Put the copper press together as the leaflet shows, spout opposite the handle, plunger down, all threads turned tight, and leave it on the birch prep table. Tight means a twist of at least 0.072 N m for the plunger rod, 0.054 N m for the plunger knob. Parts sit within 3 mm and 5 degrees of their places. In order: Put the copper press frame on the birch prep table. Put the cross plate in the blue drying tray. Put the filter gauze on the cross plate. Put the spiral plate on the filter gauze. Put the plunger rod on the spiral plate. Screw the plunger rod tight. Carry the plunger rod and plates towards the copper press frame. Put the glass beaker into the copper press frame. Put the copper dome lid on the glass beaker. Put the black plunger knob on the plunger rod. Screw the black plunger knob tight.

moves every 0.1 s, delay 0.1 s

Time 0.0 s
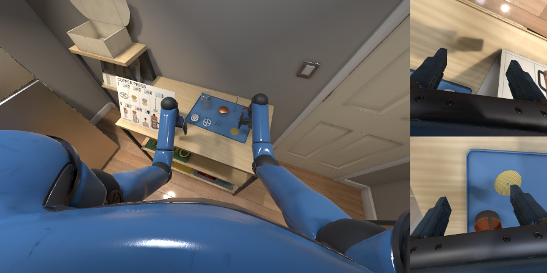C559 R565680373500600500401500515094e560633294 L456680364500600500401500515094e452647288

hold
R500488501503500500500 L500499501503500500500
R500469502508500499500 L501499502508500499500
R500457502511500499500 L504490503511502499500
R500455501511500499500 L507475504512504499500
R497466494508499500500 L516463511511511499500
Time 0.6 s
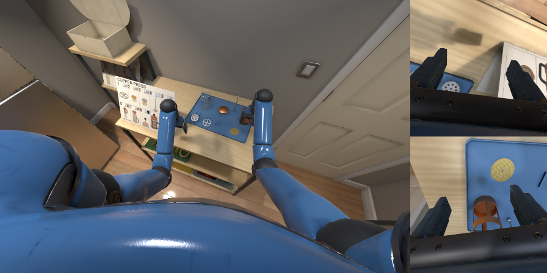C559 R565664374501599515401499515094e560635291 L458675366501599515402498518094e453648284

R493484482504498500500 L527458519509520499500
R489500471501497500500 L533459526508527499500
R485510462501496500500 L533462530507532500500
R483520459501496500500 L529467533505534501500
R484529461501497500500 L523471535504534502500
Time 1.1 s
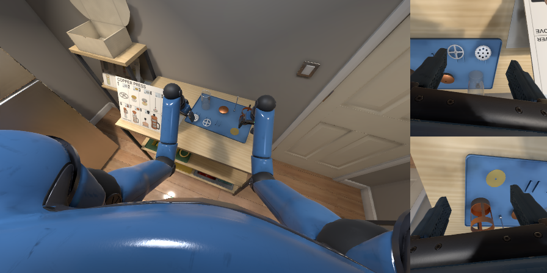C559 R558664357500598520400498509094e558645275 L473654381513596525424493565094e457641299

R489533471501498500500 L515474536503534502500
R493534482500498500500 L509477538502534503500
R496531491 L502480540500534503500
R498526496 L495482542498534502500
R499516498 L490485540496530501500
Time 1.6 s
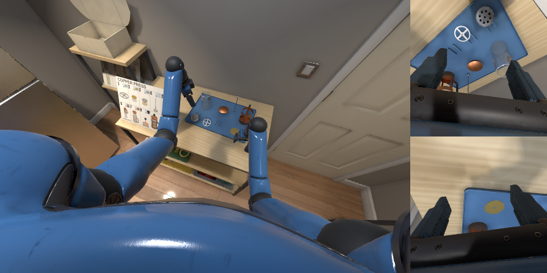C559 R555681348499598520400498507094e557650261 L477642402522597514480490598094e457621323

L487488533495524500500
R500500499 L488491521496517500500
L493495509498508500500
hold
hold
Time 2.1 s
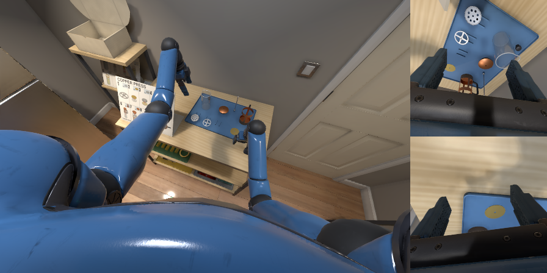C559 R555683348499598520400498507094e557651260 L473638412524597501507497600094e455603335

hold
B500500498
B501501491
B503503481
B504504471
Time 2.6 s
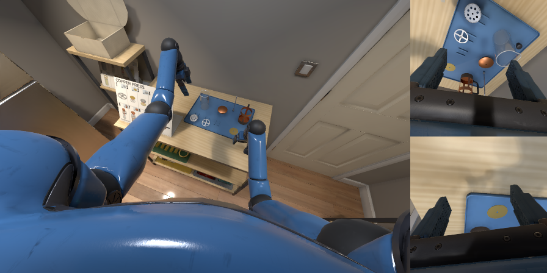C559 R555682348499598521400498507094e557651260 L473638412524597502506496600094e455603335

B505505461
B506506452
L501500500 B507507444
R500500500 B508508437
B509509432
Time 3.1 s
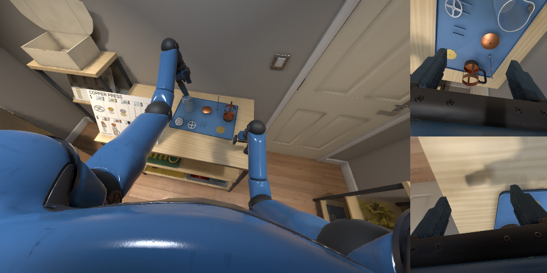C559 R555683348499598520400498507094e557651260 L472638412524597502506497600094e455603334

B509510427
B510510424
B510510422
B510510422
B510510423
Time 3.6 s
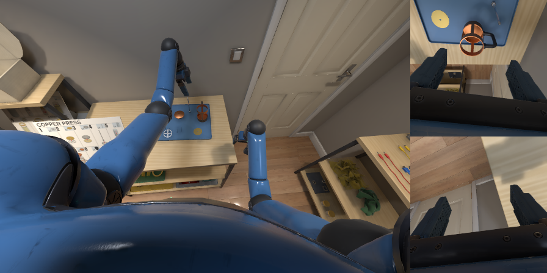C559 R555683348499598520400498507094e557651260 L472638412524597502506497600094e455603334

B510509426
B509508430
B508508436
B507508443
B506507451
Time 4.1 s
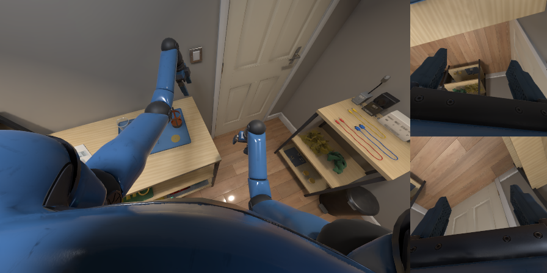C559 R555683348499598520400498507094e557651260 L472638412524597502506497600094e454603334

B505505459
B504504469
B503503479
B502502489
hold
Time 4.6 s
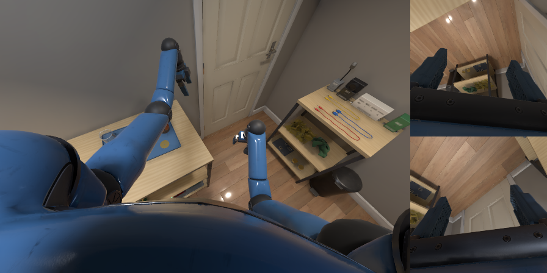C559 R555683348499598520400498507094e557651260 L472638412524597502506497600094e454603334

hold
hold
hold
hold
L499500499500498500500
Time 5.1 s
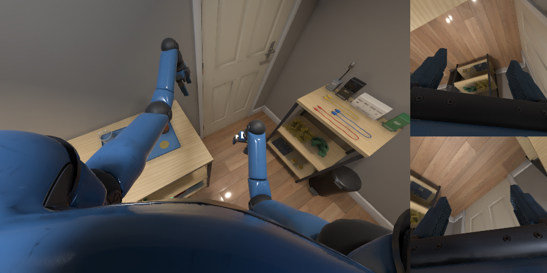C559 R555683348499598520400498507094e557651260 L472638412524597502506496600094e455603335

L489503493498486502500
L479507487497473503500
L474508485500467502500
L473509485503466502500
L474509485503466501500
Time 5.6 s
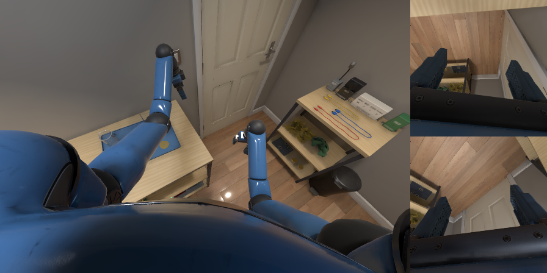C559 R555683348499598520400498507094e557651260 L462641406517598512460496592094e451617326

L474510485502466500500
L474511485501465500500
L474511484499465500500
L473512484499466499500
L474513484499466498500
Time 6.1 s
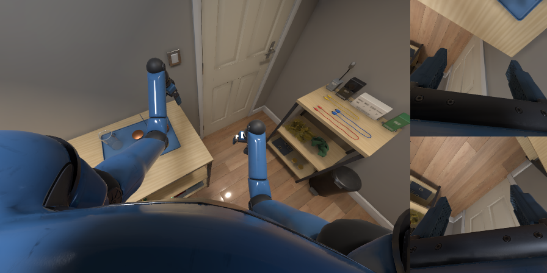C559 R555683348499598520400498507094e557651260 L448647397506597522412495547094e447629315

L474514483498466498500
L474515482497466499500
L474518482497465499500
L474521483497466499500
L475525484498468499500
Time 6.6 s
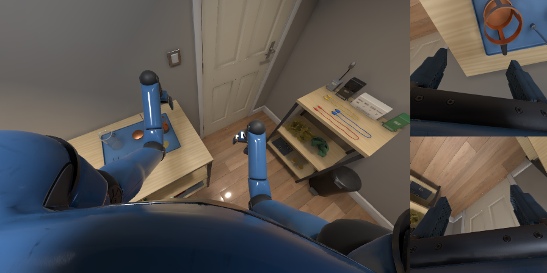C559 R555683348499598520400498507094e557651260 L433657387496598518402499483094e444636306

L477528485499471499500
L484527489500479499500
L492522494500489500500
L497513497500496500500
hold
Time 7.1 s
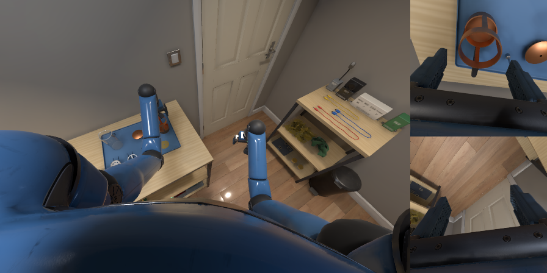C559 R555682348499598520400498507094e557651260 L426670382492599515413500451094e443641300

L501500500
hold
hold
hold
L499511500
L498523500
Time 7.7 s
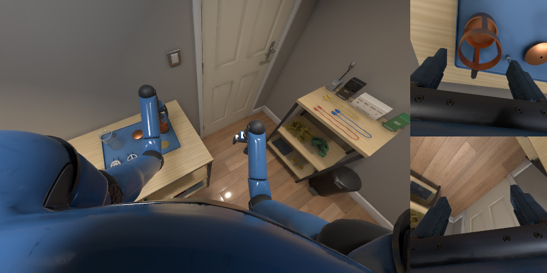C559 R555683348499598520400498507094e557651260 L426670382492598515412500452094e443641299

L498526500
L499522502
L499513501
hold
hold
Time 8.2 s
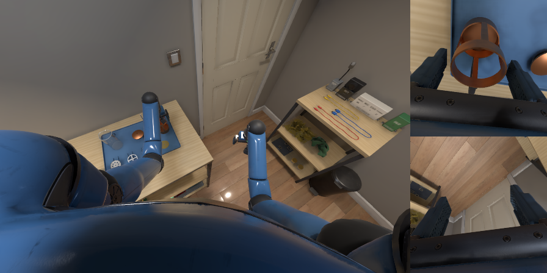C559 R555683348499598520400498507094e557651260 L425681382492599515412500452094e443642297

L501499500500500500460
L501499500500500500460
L500500500500500500460
hold
hold
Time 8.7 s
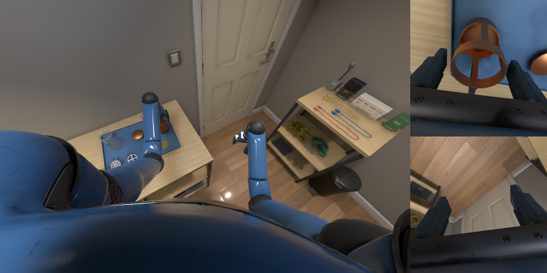C559 R555683348499598520400498507094e557651260 L425681382492599515412500452080e443642297

L500499499500500500460
L500499499500500500490
L500499500500500500490
L500499500500500500490
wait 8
L500498500
hold
hold
